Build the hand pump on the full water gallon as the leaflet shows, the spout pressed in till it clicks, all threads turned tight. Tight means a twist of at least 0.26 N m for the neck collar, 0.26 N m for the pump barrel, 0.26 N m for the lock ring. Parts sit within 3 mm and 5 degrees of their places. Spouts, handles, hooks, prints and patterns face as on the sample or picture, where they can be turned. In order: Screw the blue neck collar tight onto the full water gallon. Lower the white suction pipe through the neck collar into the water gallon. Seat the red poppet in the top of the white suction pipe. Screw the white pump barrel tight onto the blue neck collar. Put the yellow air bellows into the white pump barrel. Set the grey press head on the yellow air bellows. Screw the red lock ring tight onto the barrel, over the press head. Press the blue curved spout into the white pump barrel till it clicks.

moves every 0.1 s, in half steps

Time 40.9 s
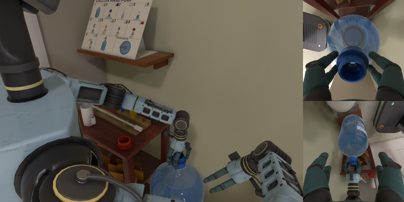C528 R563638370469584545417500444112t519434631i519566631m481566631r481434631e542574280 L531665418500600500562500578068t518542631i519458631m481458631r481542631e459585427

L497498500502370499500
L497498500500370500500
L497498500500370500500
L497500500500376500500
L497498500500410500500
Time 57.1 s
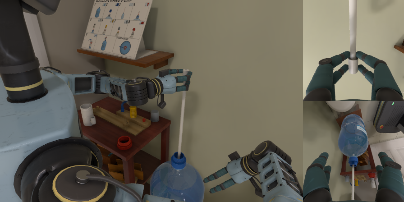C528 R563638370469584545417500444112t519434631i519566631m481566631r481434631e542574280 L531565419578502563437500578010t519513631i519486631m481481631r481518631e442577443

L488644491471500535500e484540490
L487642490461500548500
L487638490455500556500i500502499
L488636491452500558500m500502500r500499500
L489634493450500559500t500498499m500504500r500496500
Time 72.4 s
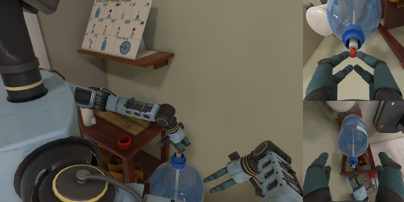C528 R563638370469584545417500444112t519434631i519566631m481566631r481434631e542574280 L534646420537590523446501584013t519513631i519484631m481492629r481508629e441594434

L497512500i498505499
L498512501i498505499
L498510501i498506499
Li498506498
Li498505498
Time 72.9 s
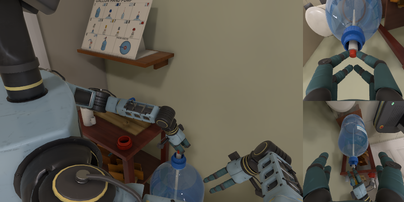C528 R562638370469584545417500444112t519434631i519566631m481566631r481434631e542574280 L534648420537590523446501584012t519513631i519484631m481492629r481508629e441594434

L499502498i498505498
Lt500496498i498506498
Li498505499
Lt500495498i498506498m500502499r500498499
Lt500498499i499503499m500501499r500499499
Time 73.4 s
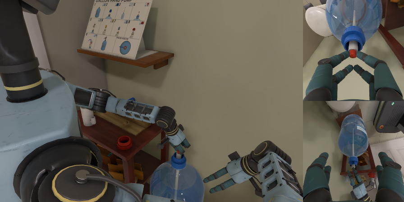C528 R562638370469584545417500444112t519434631i519566631m481566631r481434631e542574280 L534648420537590523446501584012t519513630i519484631m481492629r481508629e441594434

Lt500501500i500500499m500499500r500501500
Lt500503500i500498500m500497500r500503500
Lt500504500i500495500m500495501r500505501
Lt500508500i500492500m500490501r500510501
L497498500t500506500i500495500m500490501r500510501
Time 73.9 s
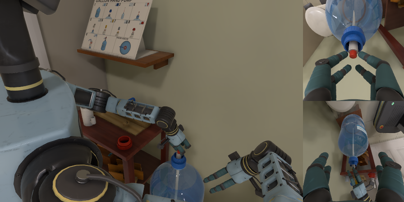C528 R563638370469584545417500444112t519434631i519566631m481566631r481434631e542574280 L534649420537590523446501584025t519520631i519478631m481486630r481514630e441594434

Li500498500m500492501r500508501
Lm500495501r500505501
L492482496i500501500r500503501
L481458489
L460430491500496500500
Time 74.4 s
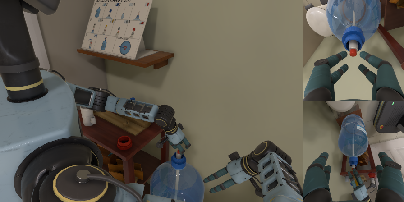C528 R563638370469584545417500444112t519434631i519566631m481566631r481434631e542574280 L532645419537590523446501584027t519522631i519478631m481479631r481521631e441594435

L434410501498490501500t500502500i500499500m500497500r500503500
L408414529498478504500t500514500i500486500m500485500r500514500
L389434559497468505500t500519500i500481500m500480500r500520500e420466550
L376456585497460505500
L371470598495456504500t500508500
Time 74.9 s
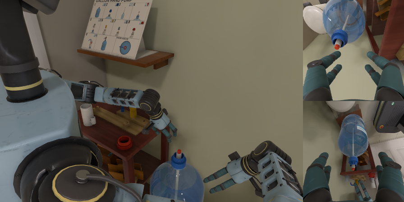C528 R562638370469584545417500444112t519434631i519566631m481566631r481434631e542574280 L513631428532591527432502573062t519540631i519462631m481461631r481539631e428589443

L369474602495454504500
L366476602494454505500i500498500
L366476602494452505500
L365476600494450505500
L364476599492444506500
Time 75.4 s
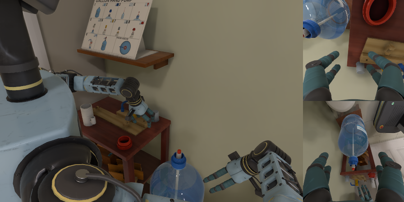C528 R562638370469584545417500444112t519434631i519566631m481566631r481434631e542574280 L487627448520593532412503548065t519541631i519459631m481459631r481541631e404578449

L361476596491438505500
L359476590488428504500
L356476585485420504500
L352474577482410504500
L350474571481402502500
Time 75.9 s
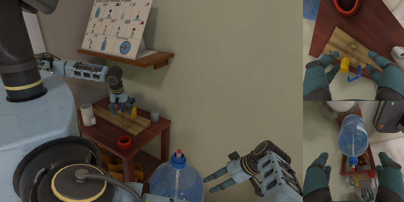C528 R562638370469584545417500444112t519434631i519566631m481566631r481434631e542574281 L459623465502596528400503498065t519541631i519459631m481459631r481541631e384558447

L348476565479394499500e433404456
L348476558478388494500e441412450
L347478554477384490500e444424445
L347476551477384487500
L350478549480384485500
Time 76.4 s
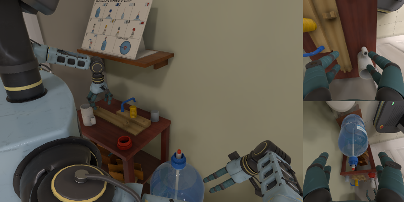C528 R562638370469584545417500444112t519434631i519566631m481566631r481434631e542574281 L429619477493599509430502428065t519541631i519459631m481459631r481541631e371540436

L352478547484384482500
L376492539489402483500
L413512525494432489500
L451520513498464494500
hold
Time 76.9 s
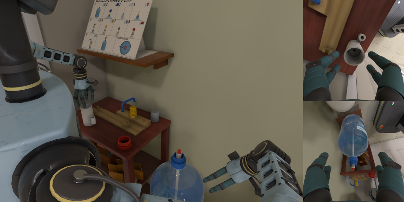C528 R562638370469584545417500444112t519434631i519566631m481566631r481434631e542574281 L409620483500600500477500403065t519541631i519459631m481459631r481541631e365533428

L493508501
hold
hold
L499498496
L499504496
L502524493
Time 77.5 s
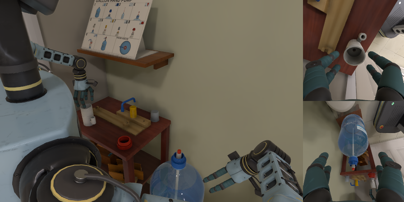C528 R562638370469584545417500444112t519434631i519566631m481566631r481434631e542574281 L409621483500600500478500402065t519541631i519459631m481459631r481541631e365533428

L503546490
L503560490
L501558492t500495500i500505500m500505500r500495500
L499540496
Lt500495500i500505500m500505500r500495500
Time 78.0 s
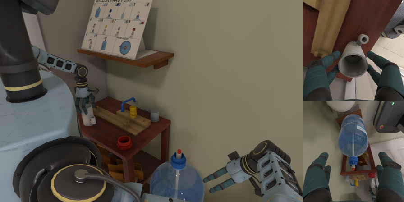C528 R562638370469584545417500444112t519434631i519566631m481566631r481434631e542574281 L409631482500600500478500402058t519537631i519463631m481463631r481538631e367536431

Lt500495500i500505500m500505500r500495500
L499500496t500495500i500505500m500505500r500495500
Lt500495500i500505500m500505500r500495500
Lt500495500i500505500m500505500r500495500
Li500507499m500507499r500493499
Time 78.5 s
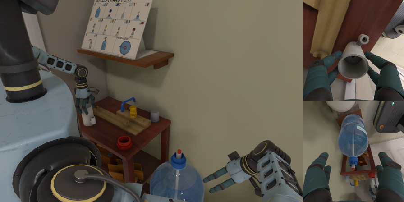C528 R562638370469584545417500444112t519434631i519566631m481566631r481434631e542574281 L409631482500600500478500402049t519532631i519467631m481466631r481533631e367536431

Lt500488498i500520496m500520496r500481496
Lt500480494i500532490m500532490r500469490
L499492498t500478493i500534488m500534488r500467488
L500470497r500467488
L508446494t500480494
L537436479503506500500r500468489
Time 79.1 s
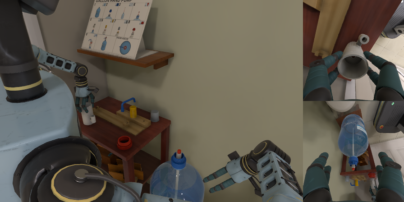C528 R562638370469584545417500444112t519434631i519566631m481566631r481434631e542574281 L409628482500600500478500402044t519529630i519469631m481468631r481531631e366535430

L570440460507510499500
L604458442510518500500
L627474431512520499500
L636486424512524499500
L642492422510524497500
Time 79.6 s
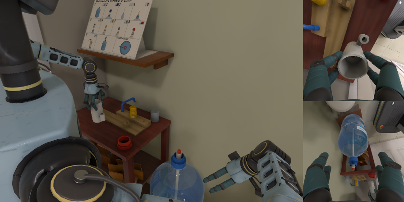C528 R562638370469584545417500444112t519434631i519566631m481566631r481434631e542574281 L429620472500600506467506406044t520529630i519469631m481468631r481531631e368535432

L641494420510524497500
L642494419512524496500
L644492421511524494500
L644492421511524494500
L642492422511526494500e609638555
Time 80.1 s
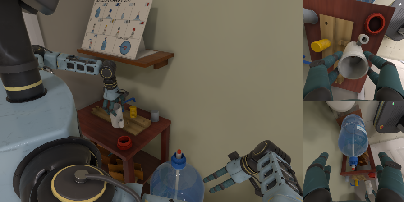C528 R562638370470584545417500444112t519434631i519566631m481566631r481434631e542574281 L457619457503599513452513413044t520529630i519469631m481468631r481531631e380552444

L642494422508526494500e629634541
L642498422505528496500
L644500421502532499500
L642504419497534500500
L644506418494538502500
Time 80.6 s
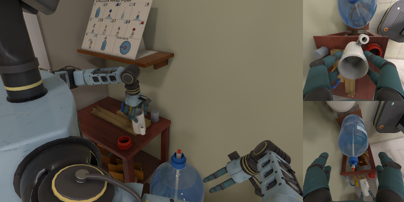C528 R562638370470584545417500444112t519434631i519566631m481566631r481434631e542574280 L486619442507599515436516425044t520529630i519469631m481468631r481531631e408576450

L642508419491540505500
L642510419489542506500
L641514420487544510500
L639516422487544510500
L635520425486544511500
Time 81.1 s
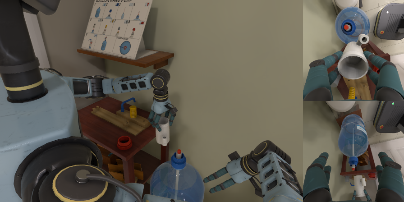C528 R562638370470584545417500444112t519434631i519566631m481566631r481434631e542574280 L514621427504600506417507445044t520529630i519469631m481468631r481531631e439583442

L622526432487540510500
L584538452492528506500
L545546473497516502500
L515538490
hold
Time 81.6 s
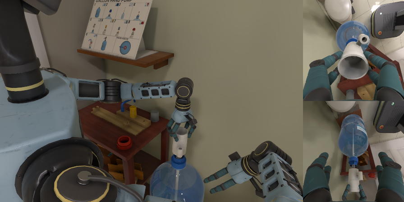C528 R563638370469584545417500444112t519434631i519566631m481566631r481434631e542574280 L531628417499600501408499461044t520529630i519469631m481468631r481531631e456583431

hold
hold
L497500500
Lt499481495i501533488m501533488r501468489
L496500498500500497500i501533488m501533488r501468489
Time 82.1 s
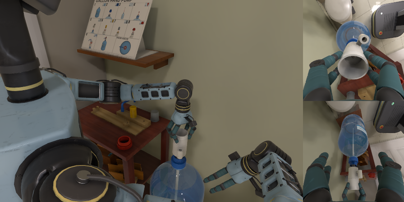C528 R563638370469584545417500444112t519434631i519566631m481566631r481434631e542574280 L531630417500600500408500461044t519529630i519469631m481468631r481531631e456583431

L493504498502502496500i501533488m501533488r501468489
L490508497502502493500i501533488m501533488r501468489e487502510
L489510496504502492500i501533488m501533488r501468489
L488510494504500492500i501533488m501533488r501468489
L486512495504500492500i502533488m502533488r502468489
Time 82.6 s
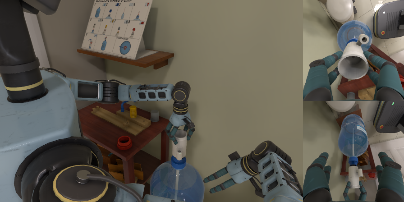C528 R563638370469584545417500444112t519434631i519566631m481566631r481434631e542574280 L530631417504600503408505462044t519529630i519469631m481468631r481531631e453584433

L488512494504502492500i502533488m502533488r502468489
L486512495505502493500i502533488m502533488r502468489
L488510494505502493500i502533488m502533488r502468489
L491510495505500493500i502533488m502533488r502468489
L496506498503500495500i502533488m502533488r502468489
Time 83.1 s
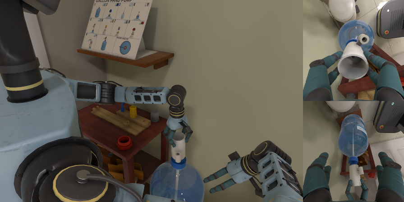C528 R563638370469584545417500444112t519434631i519566631m481566631r481434631e542574280 L528634416509599506408510463044t519529630i519469631m481468631r481531631e450586434

L502504503500500497500i502533488m502533488r502468489
L508502507495500504500i502533488m502533488r502468489
L511502507493500511500i502533488m502533488r502468489
L512504509491500515500i502533488m502533488r502468489
L512504509491500515500i502533488m502533488r502468489
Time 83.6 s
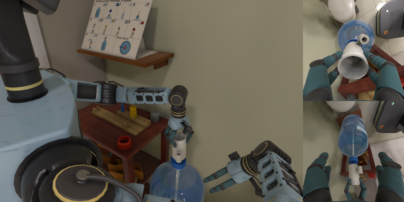C528 R563638370469584545417500444112t519434631i519566631m481566631r481434631e542574280 L530635417506600503408507462044t519529630i519469631m481468631r481531631e452586433

L508506507491500512500i502533488m502533488r502468489
L504506502i502533488m502533488r502468489
L500508500i502533488m502533488r502468489
L497510500i502533488m502533488r502468489
L497510500i502533488m502533488r502468489
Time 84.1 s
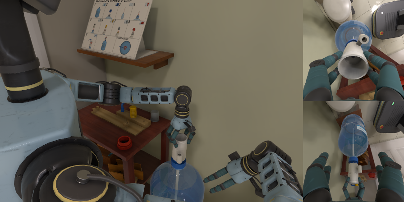C528 R563638370469584545417500444112t519434631i519566631m481566631r481434631e542574280 L531637418500600500407500462044t519529630i519469631m481468631r481531631e455585431

L497510500i502533488m502533488r502468489
L497508500i502533488m502533488r502468489
Li502533488m502533488r502468489
Li502533488m502533488r502468489
Li502533488m502533488r502468489
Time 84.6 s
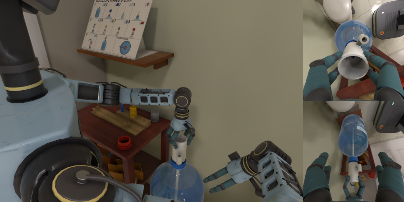C528 R563638370469584545417500444112t519434631i519566631m481566631r481434631e542574280 L531638418501600500407500462044t519530630i519469631m481469631r481531631e455586430

Li502533488m502533488r502468489
Li502533488m502533488r502468489
L497500500500508500500i502533488m502533488r502468489
L497502500500544500500i502533488m502533488r502468489
L499502498500586500500i502533488m502533488r502468489
L499502498500620500500i502533488m502533488r502468489
L499502498500636500500i502533488m502533488r502468489
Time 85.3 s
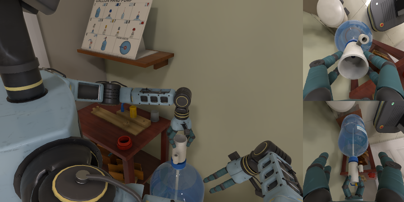C528 R562638370469584545417500444112t519434631i519566631m481566631r481434631e542574280 L531638418500600500400500496044t519530630i519469631m481469631r481531631e455584431

L499502498500642500500i502533488m502533488r502468489
L499502498500644500500i502533488m502533488r502468489e508478507
L499502498500646500500i502533488m502533488r502468489
L499502498498646501500i502533488m502533488r502468489
L499502498498644501500i502532488m502533488r502468489
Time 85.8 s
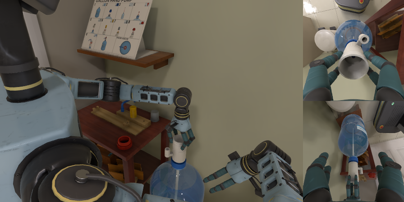C528 R562638370469584545417500444112t519434631i519566631m481566631r481434631e542574280 L531638418500600500441500581044t519530630i519469631m481469631r481531631e455581433

L499502498500644500500i502532488m502532488r502468489
L499502498500644500500i502532488m502533488r503468489
L499500498500646500500i503532488m503532488r503468489
L498500497500646500500i503532488m503532488r503468489
L499500496500644500500i503532488m503532488r503468489e507484502
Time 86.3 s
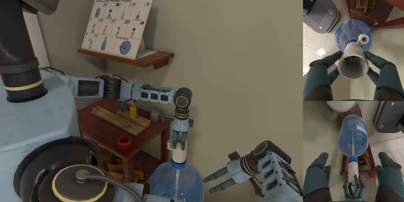C528 R562638370469584545417500444112t519434631i519566631m481566631r481434631e542574280 L531638418500600500536500593044t519530630i519469631m481469631r481531631e456579433

L499502496500644500500i503532488m503532488r503468489
L498502497500644500500i503532488m503532488r503468489
L498500497500644500500i503532488m503532488r503468489
L498502497498636501500t499485497i502525493m502525493r502475493
L498502497498600501500t500495499i501509498m501509498r501491498
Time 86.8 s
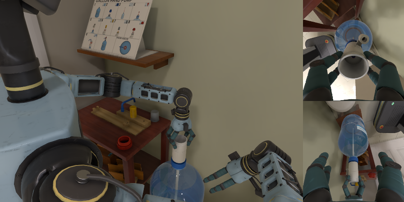C528 R563638370469584545417500444112t519434631i519566631m481566631r481434631e542574280 L531638418500600500597500522045t519530631i519469631m481469631r481531631e456576434

L498500497500558500500t500501500i500499500m500499500r500501500
Lt500503500i500497500m500497500r500503500
Lt500504500i500496500m500495500r500504500
hold
Lt500502500i500498500m500498500
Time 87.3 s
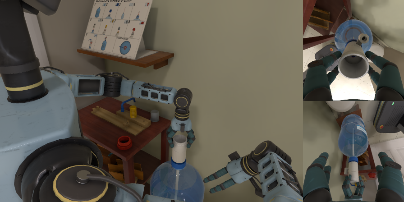C528 R563638370469584545417500444112t519434631i519566631m481566631r481434631e542574280 L531639418500600500600500497054t519534631i519465631m481464631r481536631e456576434

Lt500502500r500501500
L497500500500492500500
L497500500500454500500t499501500
L497500500500408500500e502502496
L497498500500372500500
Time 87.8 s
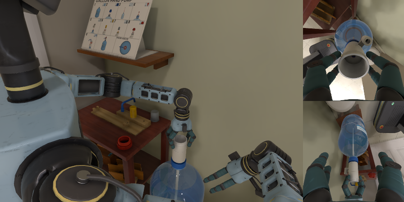C528 R563638370469584545417500444112t519434631i519566631m481566631r481434631e542574280 L531639418500600500597500525056t519536631i519464631m481464631r481536631e456576434

L497498500500356500500
L497500500500352500500
L499500498500350500500
L497500500500350500500
L497498500500348500500e505510493
